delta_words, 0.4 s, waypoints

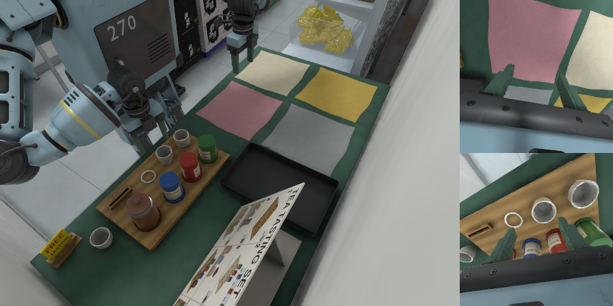R -257 608 533, 7 100 -6, 72 -1 69, 73. L 23 543 821, 1 100 0, 60 -1 80, 74. Base. Camera 729, -3 78 62, 100 4 0

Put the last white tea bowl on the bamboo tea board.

R left 2 up 5 near 2 tipaway 0 L left 1 down 1 B500500500
